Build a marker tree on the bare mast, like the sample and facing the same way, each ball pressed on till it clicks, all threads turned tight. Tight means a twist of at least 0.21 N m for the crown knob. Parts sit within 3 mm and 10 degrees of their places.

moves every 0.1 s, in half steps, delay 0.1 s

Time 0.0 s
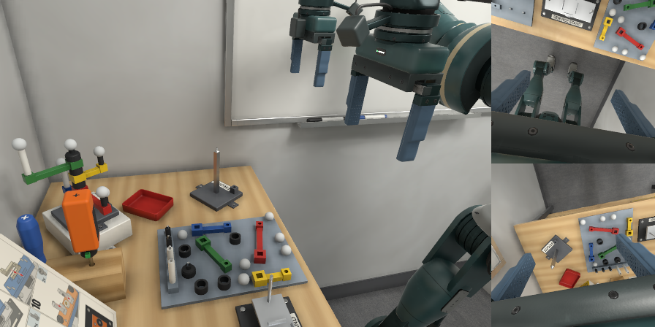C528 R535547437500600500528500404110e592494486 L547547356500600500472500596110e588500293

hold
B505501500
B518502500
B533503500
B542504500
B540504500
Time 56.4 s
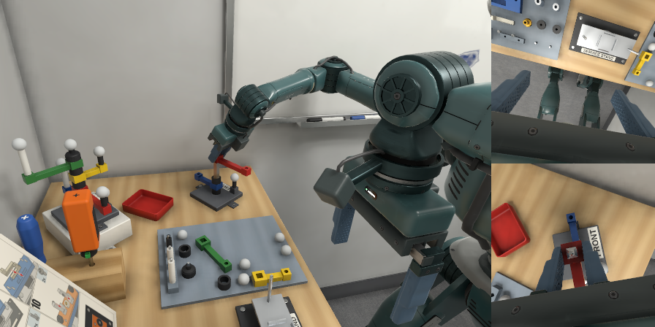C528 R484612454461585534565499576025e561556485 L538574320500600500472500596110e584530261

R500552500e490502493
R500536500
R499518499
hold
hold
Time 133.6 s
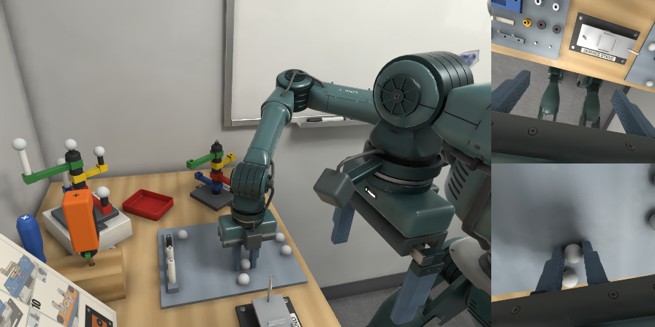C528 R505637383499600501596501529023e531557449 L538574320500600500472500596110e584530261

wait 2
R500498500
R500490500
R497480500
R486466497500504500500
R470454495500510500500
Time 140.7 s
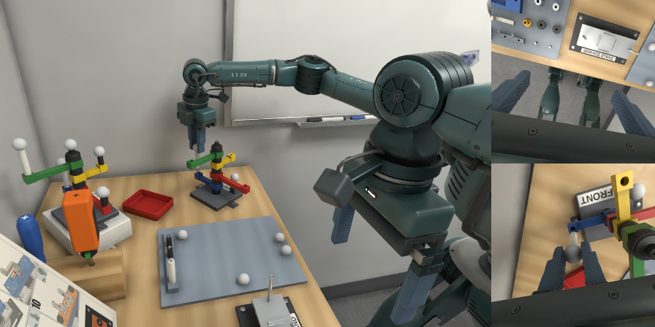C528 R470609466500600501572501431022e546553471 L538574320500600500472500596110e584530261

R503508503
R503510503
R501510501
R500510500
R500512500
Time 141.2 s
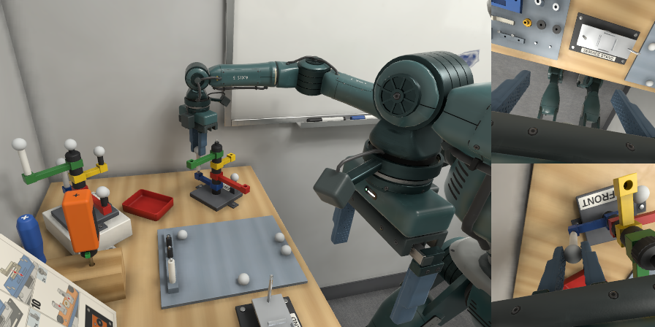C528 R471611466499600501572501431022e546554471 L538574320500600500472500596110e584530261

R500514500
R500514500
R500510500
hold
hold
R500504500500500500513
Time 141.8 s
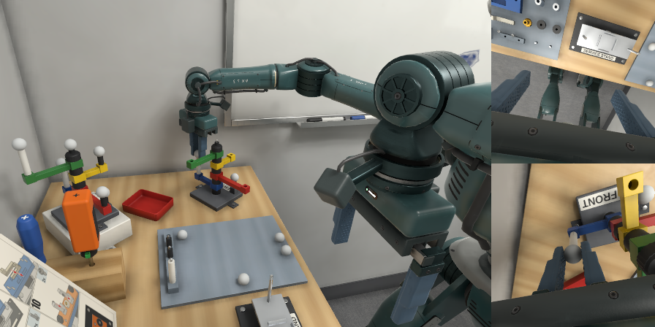C528 R471614466499600501572501431022e546555472 L538574320500600500472500596110e584530261

hold
hold
hold
R499492499
R496484496
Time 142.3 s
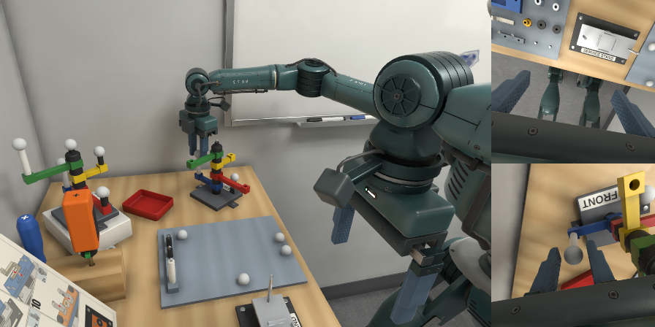C528 R471614466499600501572501431035e546555472 L538574320500600500472500596110e584530261

R492466489500496500500
R488448479500492500500
R488432459500484500500
R494424433501474499500
R507434412501468499500
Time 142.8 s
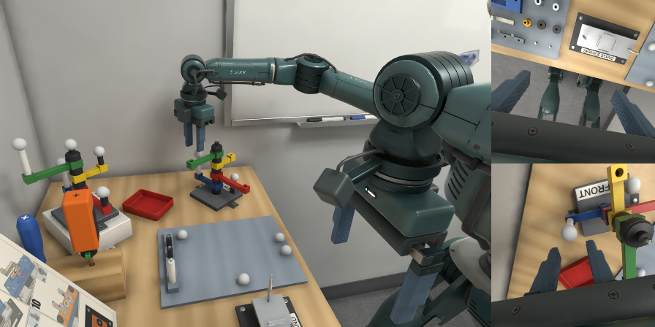C528 R468601459499600501578501438035e543549467 L538574320500600500472500596110e584530261

R521460396500462500500e499474490
R534488392500460500500
R540508389500456500500
R544524390499454499500
R548534392499452499500
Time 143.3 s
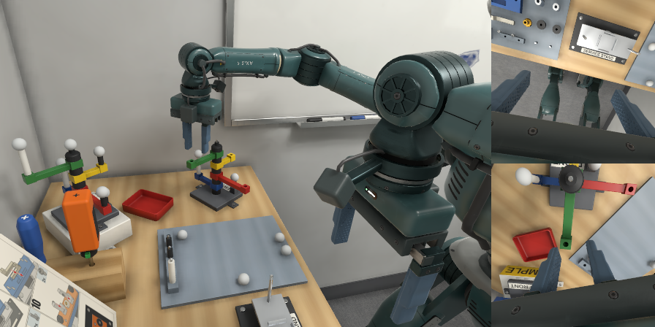C528 R474595434499600502594502467035e543546465 L538574320500600500472500596110e584530261

R550540396499452499500
R548546400499452499500
R550550402499452499500e479502470
R551554403500454500500e478502466
R550556405500456500500
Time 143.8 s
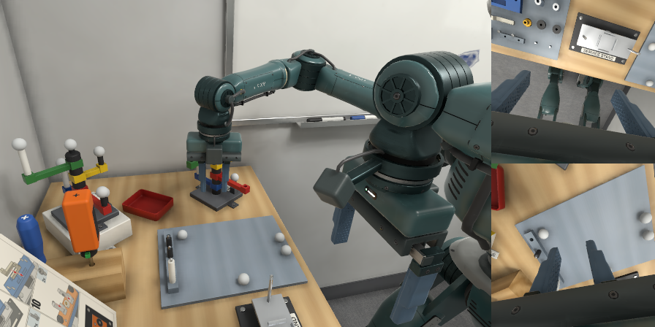C528 R489608403499600501599501516035e537548458 L538574320500600500472500596110e584530261

R548560409499460499500
R544558413499464499500
R539556423500472500500
R532548438500480500500
R525540454499486499500
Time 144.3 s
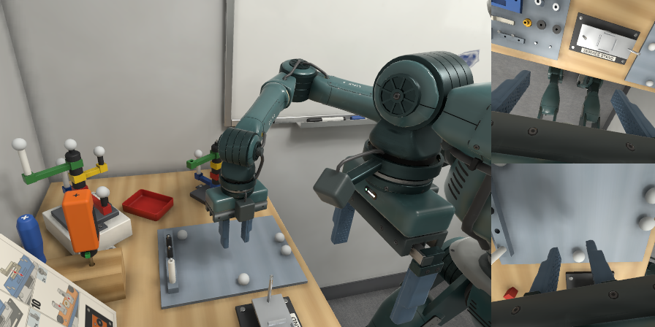C528 R501623379499600501588500547035e530553445 L538574320500600500472500596110e584530261

R516530468499492499500
R507518482500496500500
R504510490
hold
hold
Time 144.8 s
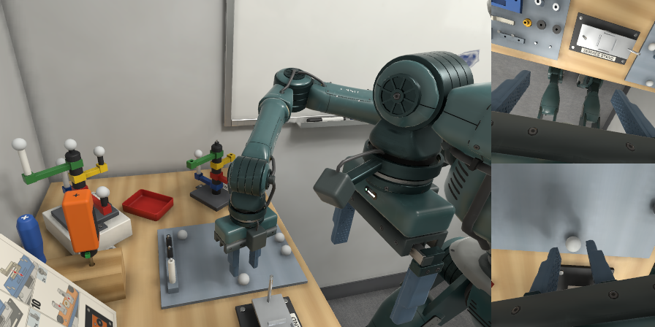C528 R504629373500600501585500552035e529555441 L538574320500600500472500596110e584530261

hold
R499512499
R500524497499500501500
R500532497
R499532499
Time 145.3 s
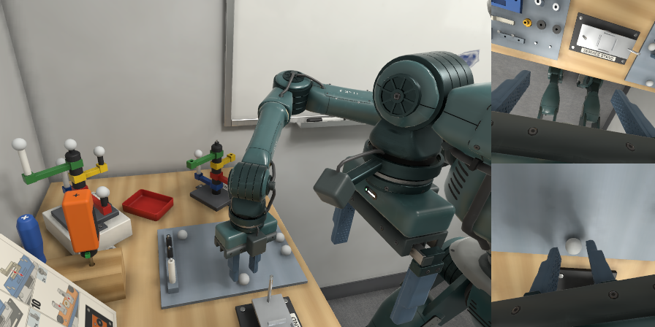C528 R504633373499600501585501552035e528556441 L538574320500600500472500596110e584530261

R500524500
R500514500
R500506500
hold
hold
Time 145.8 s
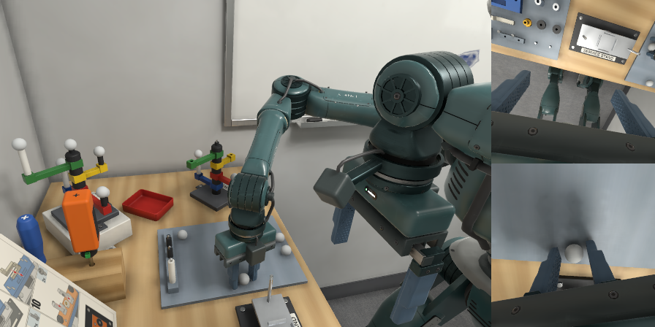C528 R504637373499600500585501552035e528559440 L538574320500600500472500596110e584530261

hold
R500500500500500500465
hold
hold
hold
hold
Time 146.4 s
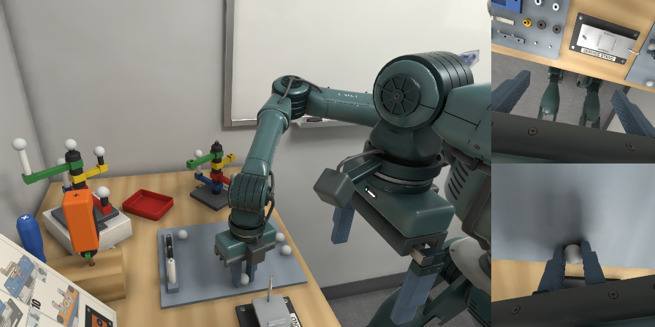C528 R504637373499600500585501552022e528559440 L538574320500600500472500596110e584530261

hold
R500494500
R499482501
R487468504500504500500
R467456509500510500500
R437452519500522500500
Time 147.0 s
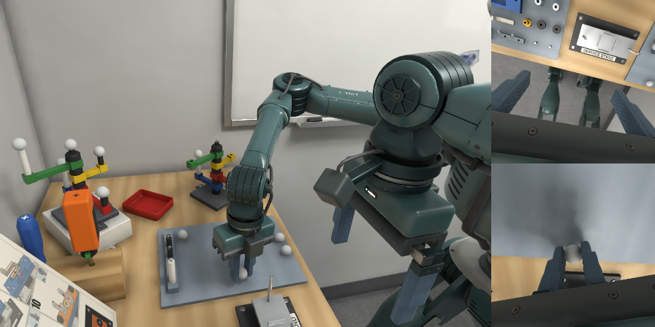C528 R501631374499600500587501549022e528556441 L538574320500600500472500596110e584530261

R409454527500538500500e499484490
R393464531500546500500e496488479
R393472531501548501500
R405484528500540503500
R419494523500530503500
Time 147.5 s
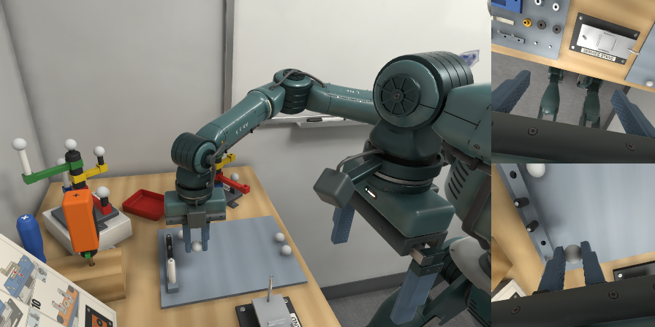C528 R474622382499600501599501513022e527555434 L538574320500600500472500596110e584530261

R442504517500520500500
R462510512500510500500
R479510507500504503500
R489506503
hold
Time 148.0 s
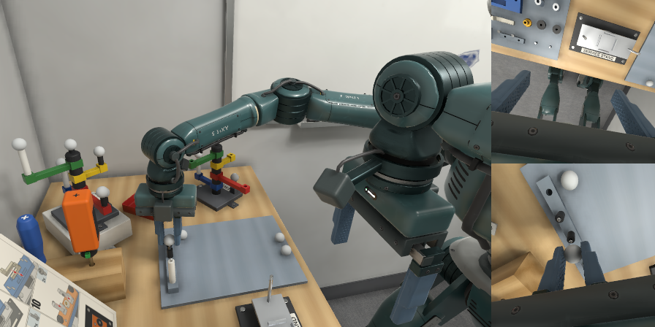C528 R465623385498600501600502503022e526558428 L538574320500600500472500596110e584530261

hold
hold
R500504506
R500508508500500497500
R500510508
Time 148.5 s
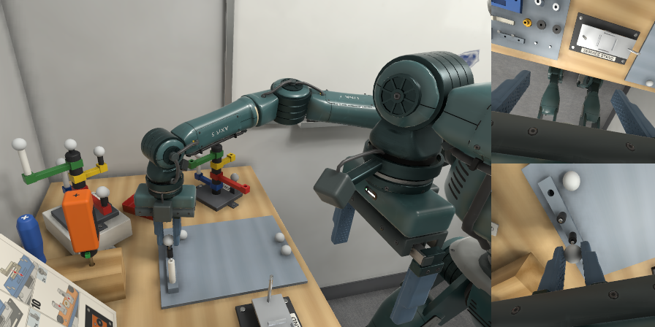C528 R465624386499600501600501503022e526558428 L538574320500600500472500596110e584530261

R500510506
R500510503
R500512500
R500512500
R500512500
